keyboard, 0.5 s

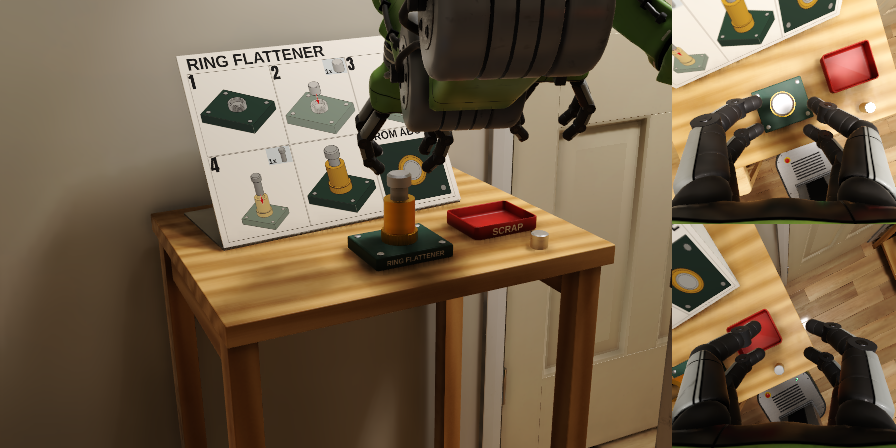R 297 289 1193, 1 92 40, 100 0 -4, 49, tips 18 -33 147, 18 32 147, -18 32 147, -18 -32 147. L 80 299 1084, -2 91 42, 100 0 4, 49, tips 18 33 147, 18 -32 146, -18 -32 146, -18 32 146. Base. Camera 448, -1 34 94, 100 3 0

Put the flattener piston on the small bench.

L> a1 f35
